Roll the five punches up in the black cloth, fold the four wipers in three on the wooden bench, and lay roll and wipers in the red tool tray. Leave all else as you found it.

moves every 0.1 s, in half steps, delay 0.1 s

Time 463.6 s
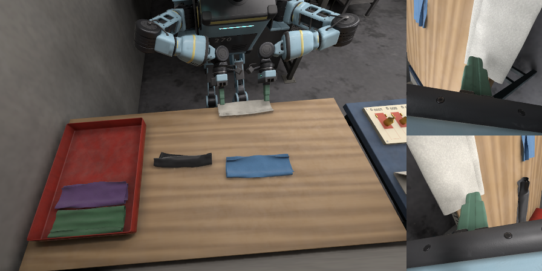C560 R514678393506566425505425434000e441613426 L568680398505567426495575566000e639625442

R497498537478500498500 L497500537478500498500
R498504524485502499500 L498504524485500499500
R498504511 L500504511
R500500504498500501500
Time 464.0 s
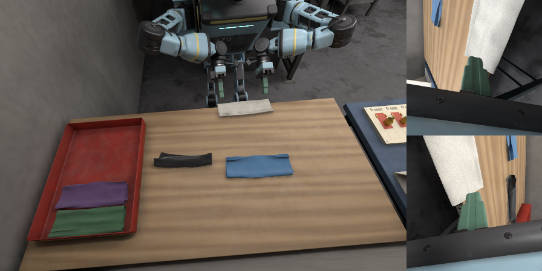C560 R514677401506554416504416446000e445615424 L567678406506554416496584554000e636626440

hold
hold
R500506500500500500540 L500506500499500498540
R500512500500500500540 L499512503499500498540
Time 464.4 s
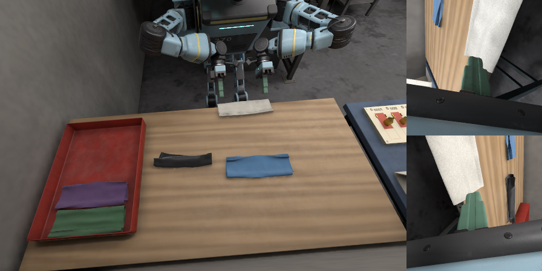C560 R514677402506553416504415447000e445615424 L567678406506553416496585553000e636626440

R500516500500500500540 L499516503500500500540
R501520502500500500540 L501520502500500500540
R501522502500500500540 L501522502500500500540
R499520503500500500540 L501520502500500500534
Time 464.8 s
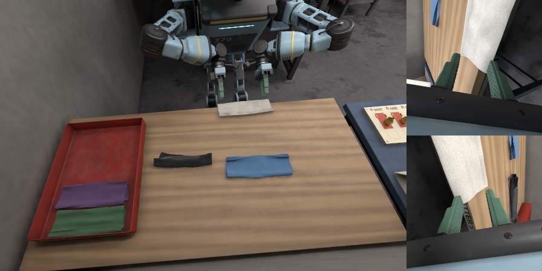C560 R514680402506553416504415447043e446617423 L567681407506553415496585553051e635628439

R499516503500500500526 L501516502
R501512502 L500512500
hold
hold
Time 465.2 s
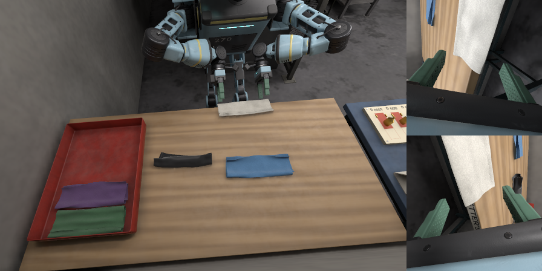C560 R514684402506553415504415447084e447620422 L567685407506553415496585553085e635631438

hold
R500506489e503496501 L501506491
R501514478 L501514480e500500500
R501516474 L501516474
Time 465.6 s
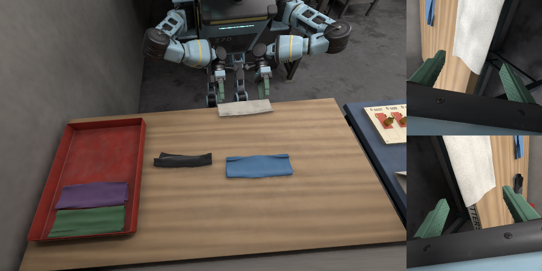C560 R514685402506553415504415447084e447620422 L567686406506553415496585553085e635631438

R502516476 L501514474
R501510487 L501512487
hold
R500500500
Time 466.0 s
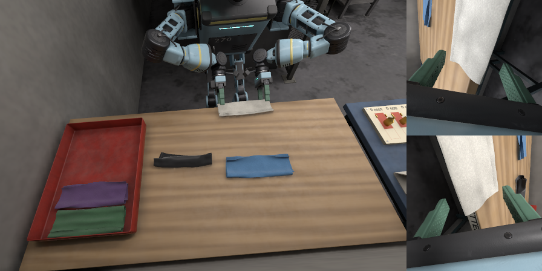C560 R514688397506553415504415447084e447621422 L567689402506553415496585553085e635632438

hold
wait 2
R500500500500500500460 L500500500500500500460
R500500500500500500460 L500500500500500500460
R500500500500500500460 L500500500500500500460
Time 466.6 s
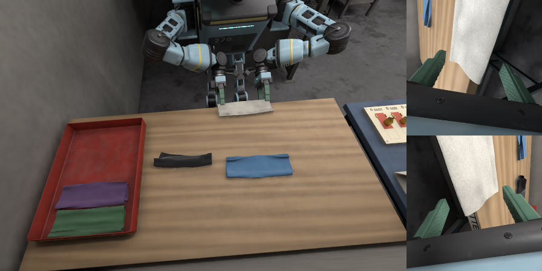C560 R514688397506553415504415447080e447621422 L567689402506553415496585553078e635632438

R500500500500500500460 L500500500500500500460
R500500500500500500460 L500500500500500500460
R500500500500500500463 L500500500500500500465
hold
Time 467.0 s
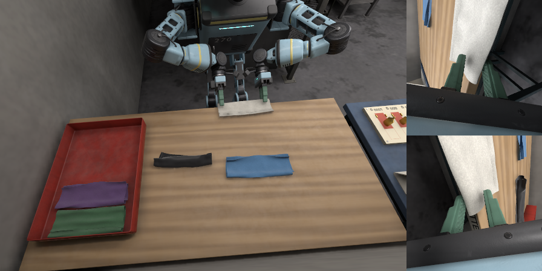C560 R514688397506553415504415447022e447621422 L567689402506553415496585553020e635632438

hold
hold
hold
R501486497 L501488497
R502472493 L502472493
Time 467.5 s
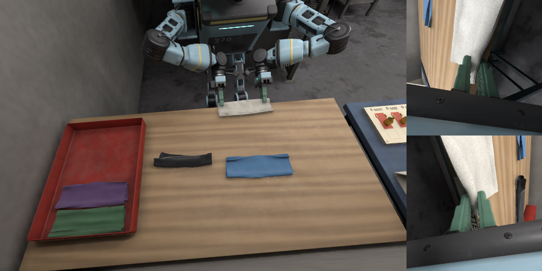C560 R514688397506553415504415447012e447621422 L567689402506553415496585553012e635632438

R501460487 L501458485
R501452480502500499500 L501450478503498501500
R501448474504500500500 L501448474
R502448470504500500500e484460519 L502448470504500500500e512460510
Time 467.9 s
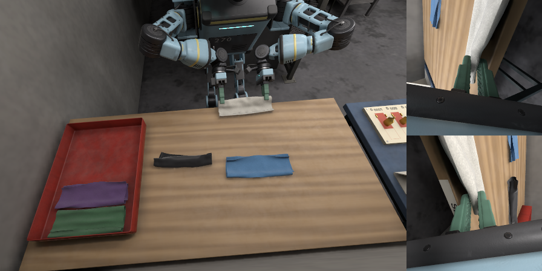C560 R514679394506554416504416446012e444616424 L568681399506554416496584554012e637627440

R502450470504500500500e487462517 L503450469e510460516
R502450471e485468516 L503450469504500500500
R502452471503500501500e488474515 L502452470
R503452469e492474514 L501450468503500501500
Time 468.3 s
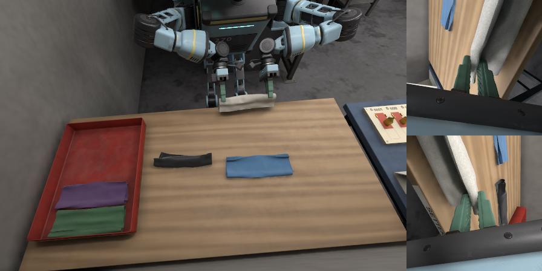C560 R515668388506556418504417444012e441608428 L568670392506556418496583556012e639619443

R502452470502500499500 L503452467
R502452470502500499500 L503452469502500499500
R502458471 L502456471502500499500
R501462474502500499500 L501462474
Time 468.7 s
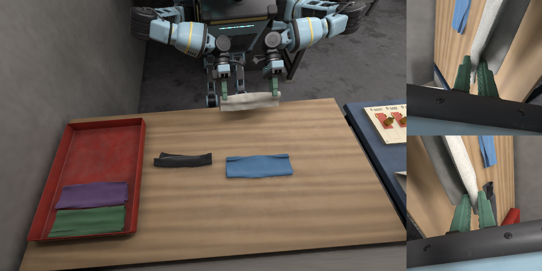C560 R515658381506558419504418442012e439603431 L569659385506558419496581558012e639614445

R501472480 L501472480
R501478487 L501480487
R502488493e499504498 L502488493
hold
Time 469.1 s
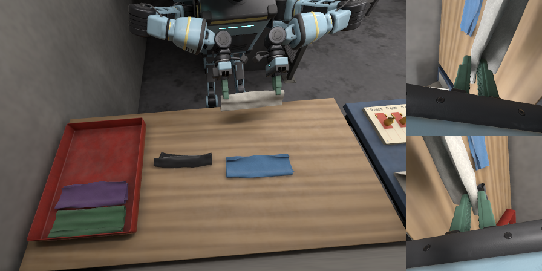C560 R516651377506559419504419441012e438601432 L569652380506558419496581558012e639611445

hold
hold
hold
R500500500 L500500500503500501500
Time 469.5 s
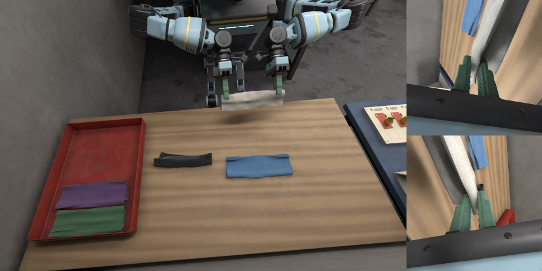C560 R516651376506559419504419442012e438602432 L569652380506558419496581558012e639611445

hold
L500500500500500500500
hold
hold
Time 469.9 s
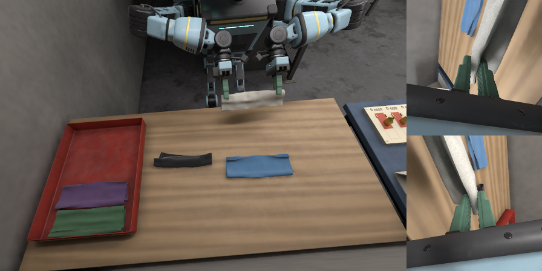C560 R516651376506559419504419442012e438602432 L569652380506559419495581559012e639611445

hold
hold
hold
hold
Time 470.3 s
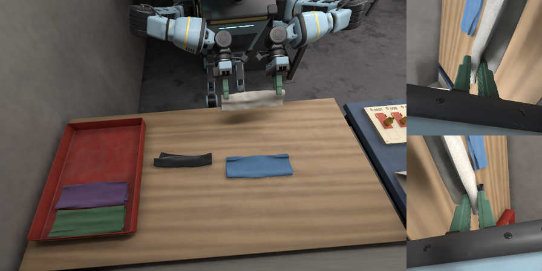C560 R516651376506559419504419442012e438602432 L569652380506559419495581559012e639611445

hold
B501499499
B503496495
B507491488
B512485480
B516480472
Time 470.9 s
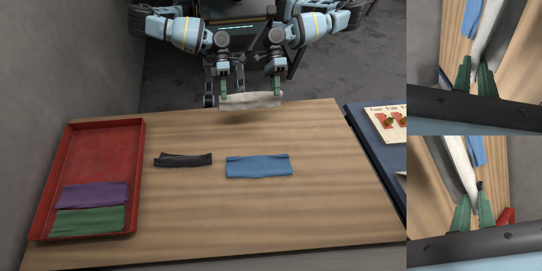C560 R512650375505558419503419442012e435602432 L565652378505559419496581559012e636611442

B519475466
B522471460
B524468456
B526465453
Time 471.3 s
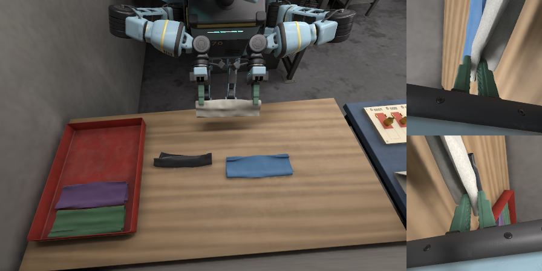C560 R487651369497559419497419442012e416602433 L540652367497559419502581559012e617611423

B527463451
B527463450
B527464451
B526465453
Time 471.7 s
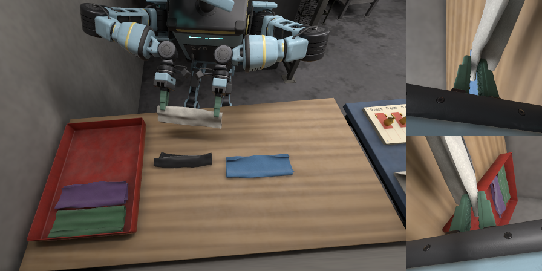C560 R448651365485559420488419442012e388602439 L501652354485559421511581558012e586611399

B524467456
B522470460
B519475465
B516480471
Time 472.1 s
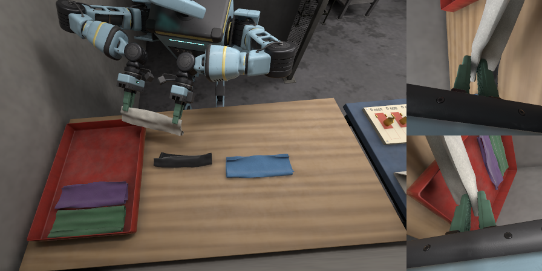C560 R413651366474559423481419445012e364602447 L464652348474559423519581556012e554611381

B512485478
B508490486
B504495494
hold
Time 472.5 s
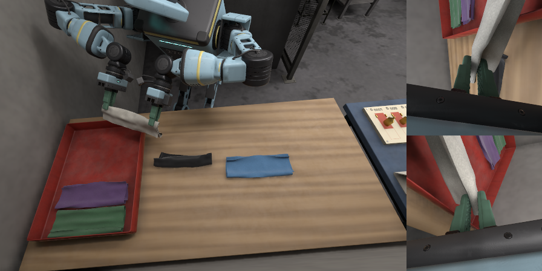C560 R395651368469559425477419446012e352602453 L445652347469559426523581554012e537611373

hold
hold
hold
hold
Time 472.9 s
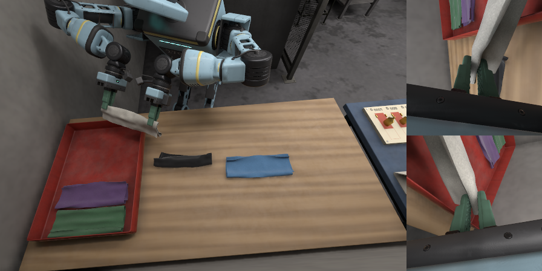C560 R396651368469559425477419446012e352602453 L445652347468559426523581554012e537611373

hold
hold
R497500480500498500500 L499500485500498500500
R493500458500494500500 L497500469500494500500
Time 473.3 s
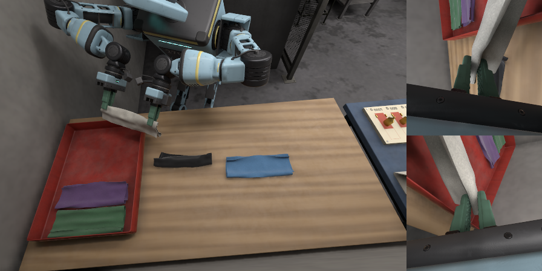C560 R395651368469559425477419446012e352602453 L445652347469559425523581554012e537611373

R488502438498490501500 L493502453498490501500
R482500428498488501500 L489502447498488501500
R478500423498486501500e506516483 L486500445498488501500
R476500424496486501500e507512485 L483500449498488501500
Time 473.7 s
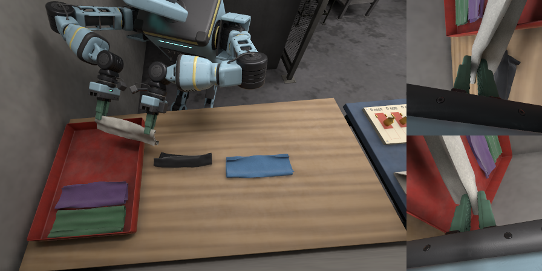C560 R392651354474558423481419445012e352605450 L443652337474558423518581555012e534612372

R473500427496486501500 L480500452498486501500
R471500432498486501500 L477500455496486501500
R469500435498486501500 L475500460496486501500
R466502438496484501500 L472500465498486501500
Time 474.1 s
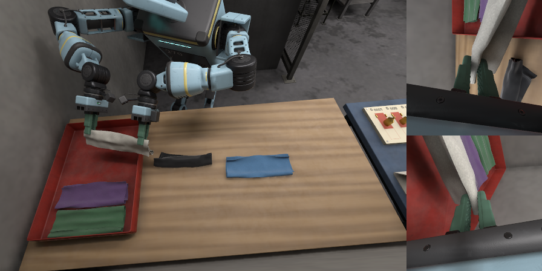C560 R386651338482557420487418444012e354609446 L438652326482557420512582555012e526614372

R458502439496484500500 L465502468498484501500
R450502440496482500500e504518488 L455502472496484500500
R442504440498480501500 L444504476496482500500
R436504443496480501500 L439504478496480501500
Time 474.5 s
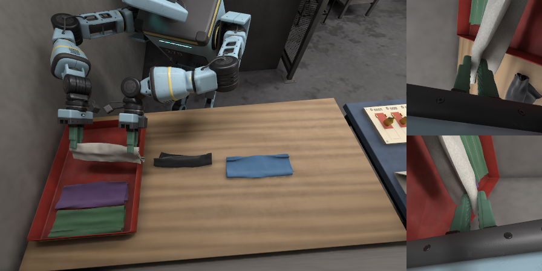C560 R376651324492555417495416445012e355613443 L430653319492555417505583555012e512615373

R438506446496482500500 L438506482496482501500
R442504451496484500500 L443506483496484500500
R454506455496486501500 L453508483496488500500
R462510461496490501500 L461510482496490500500
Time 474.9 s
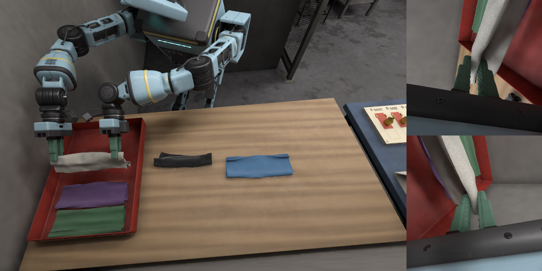C560 R363653313504553415501415447012e358622437 L417654315504553415498585553012e491620379

R477522468496494501500 L478520480496494500500
R491534476496498501500 L491534482496498500500
R499548481496500501500 L499548481496500501500
R501560485496500501500 L503560484496500501500
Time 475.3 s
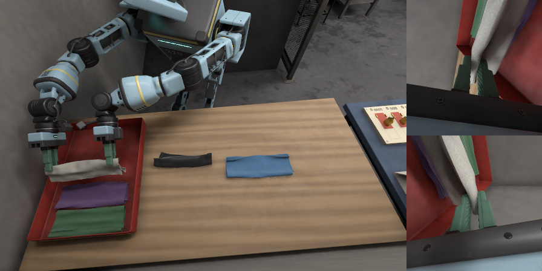C560 R359659307507551414504414449012e365632430 L412660311507551414496586550012e481625385

R500558489496500500500 L500558489
R501548491 L500548494497500499500
R500526496498500501500 L499528498
R502512499
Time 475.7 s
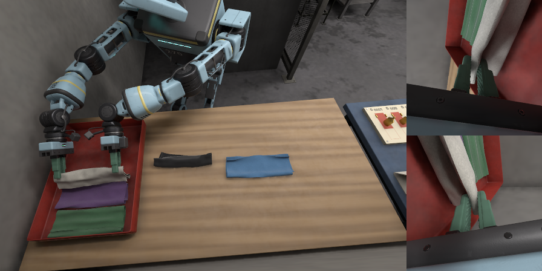C560 R359670304507549413504413451012e369639428 L413672309507549413496587548012e480632385

hold
hold
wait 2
L502500499
hold
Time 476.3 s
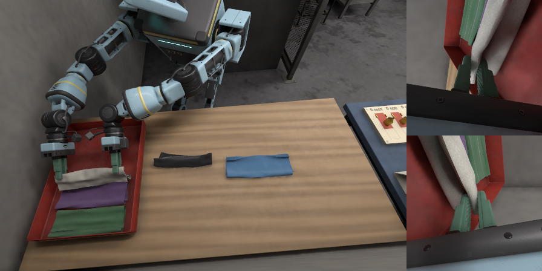C560 R359671304507549413504413452012e369640428 L413672309507549413496587548012e479633385

hold
hold
R500508500504500500500 L501510502504500500500
R501516504508500499500 L500518504509500501500
R502520510511500500500 L500520511511500500500
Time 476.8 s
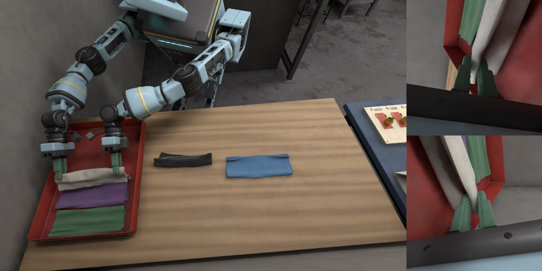C560 R359671304507550413504413451012e370640427 L413673309507550413496587549012e480633385

R498516518511500502500 L498516518511502502500
R495512527513500501500 L498512529513500501500
R496510536513500501500 L498510535513500500500
R497512537513500500500 L498512535513500500500
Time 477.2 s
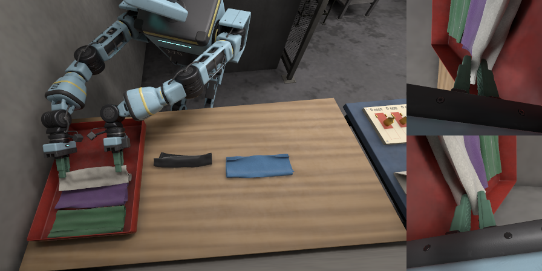C560 R359675308507557418505418443012e367639429 L413676313506557418495582557012e481634384

R498516535513500500500 L499514532511500502500
R498516529511500500500 L498518529511500502500
R499518526511500500500 L499520526511500500500
R499522520509500501500 L499522520508500499500
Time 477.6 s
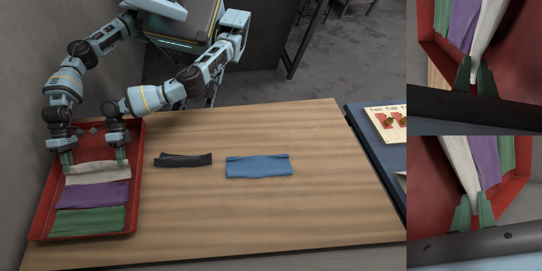C560 R359678315506564423505423436012e360636434 L412679320506564424495577564012e482633383

R500522513509500501500 L499522513509500501500
R499520509 L499520509
R500514506504500500500 L500516504504500500500
R499508503 L499508503
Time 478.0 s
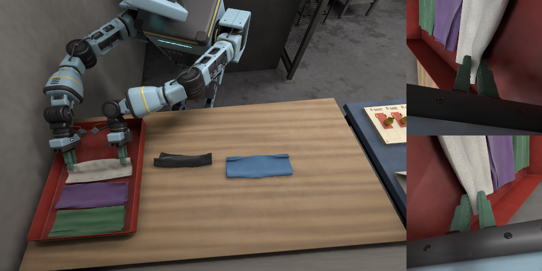C560 R358682319506569427505427432012e359637435 L412684323506569428494573568012e483635382

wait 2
R500500500
hold
R499500498500502500500 L500500496500502500500
R500500496 L500500489
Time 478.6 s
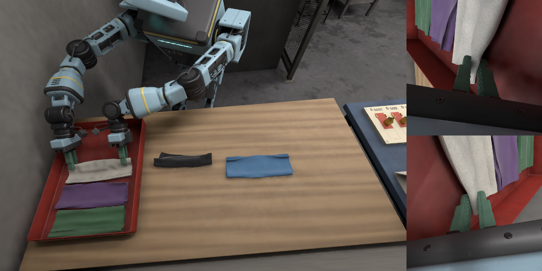C560 R358684319506569428505428431012e359637435 L412685324506569428494572569012e482635383

R502500495500504500500 L501500487500504500500
R500500496500504500500 L502500489
L501500491500502500500
R499500498
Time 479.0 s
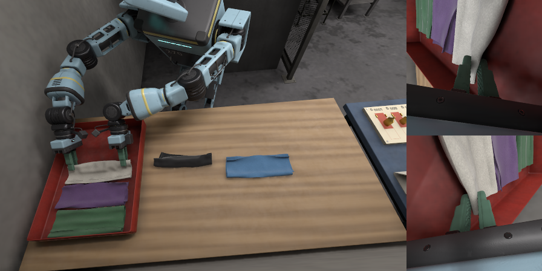C560 R358684318504569428504428431012e360637434 L412685321504569428496572569012e483636382

L500500500
hold
R500500500500500500515 L502500499500500500515
L500498500
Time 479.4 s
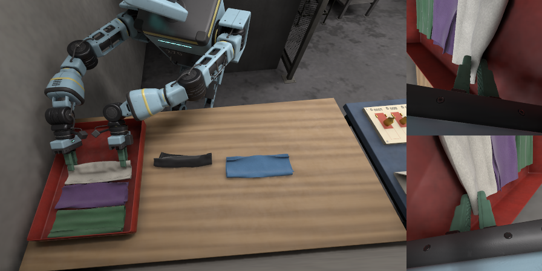C560 R358684318504569428504428431012e361637434 L412685321504570428496572569012e483636382

R500498500
R501500502 L498500501
R501498502 L498498501
R500498500
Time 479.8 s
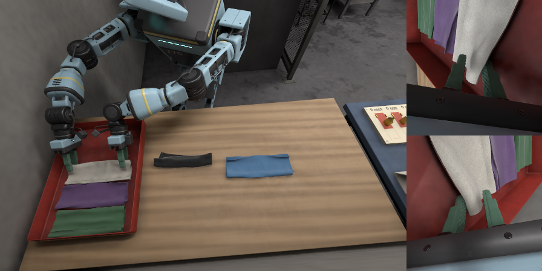C560 R358683318504569428504428431027e360636434 L412684321504569428496572569026e483635382

L500498500
hold
hold
R497496516 L500496517
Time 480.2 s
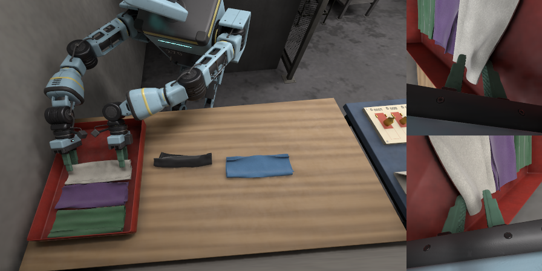C560 R358683318504569428504428431027e360636434 L412684321503570428496572569027e483635382

R497492533 L498492535
R495482544e456468537 L496484546500498500500
R497474544500498500500 L496474548
R498458535500496500500 L497458539500498500500
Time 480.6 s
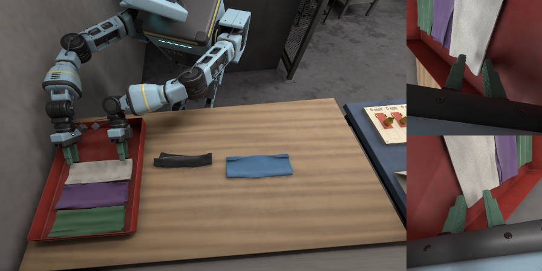C560 R358680325504569428504428431027e354632439 L411681329504569428496572569027e484633381

R501446525 L500446530500496500500
R503438514 L502440516
R501438504 L502440506
R503444497 L504444499
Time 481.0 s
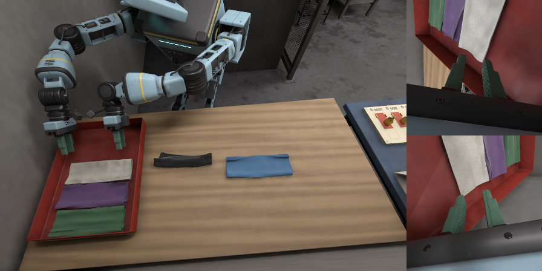C560 R358668330505569428505428431027e349626446 L411669334505569428495572569027e485627382

R504450492500498500500 L502450495
R504462492 L504462492
R502470493 L504472492
R500486496 L502484493
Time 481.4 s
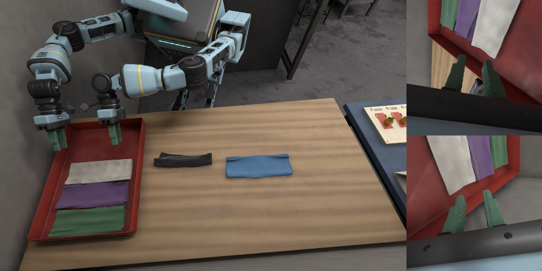C560 R359658329506569428505428431027e350622445 L412660333505569428495572569027e486621382

R501496497
hold
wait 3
B499501502
B495505507
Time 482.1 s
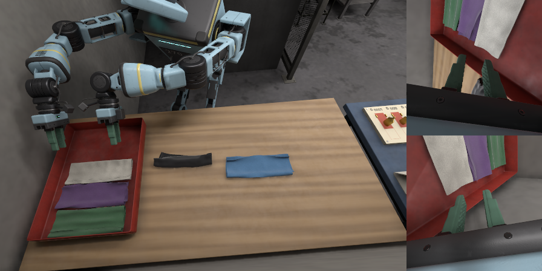C560 R359657328506569428505428431027e351621444 L412658332505569428495572569027e486620382

B491511514
B486516522
B481521529
B477525535
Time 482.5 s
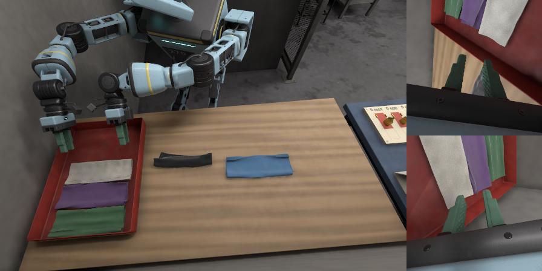C560 R370657325509569428508428431027e358621441 L424658332508569429492572569027e495620385

B474529540
B471531544
B469533547
B468534549
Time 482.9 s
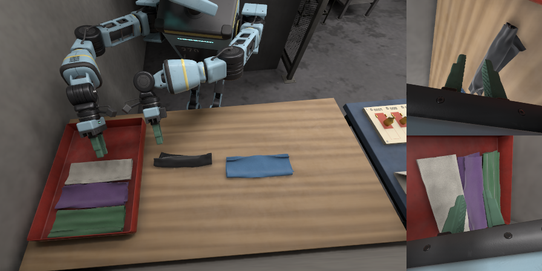C560 R407657320517569430516428433027e381621433 L459658332517569430484572568027e524620394

B468534549
B469533547
B470532545
B472530542
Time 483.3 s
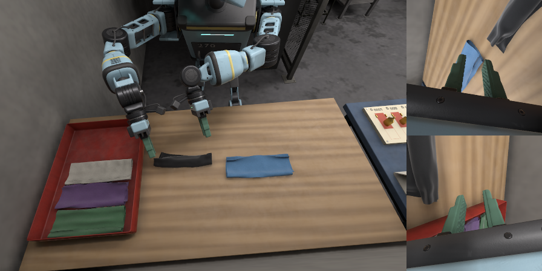C560 R453657319527569433526428436027e410621428 L502658339527569433474572564027e557620409

B475527538
L498500501 B479522533
B484518526
B488513519
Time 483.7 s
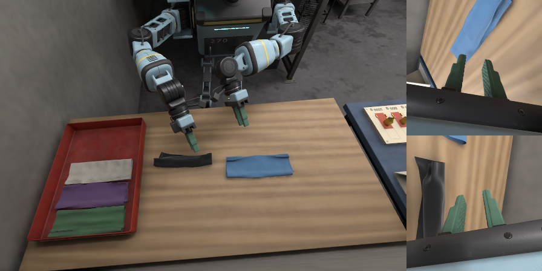C560 R489657324535569437534428439027e433621426 L536658350534569437466572561027e582620426

B493508511
hold
hold
hold
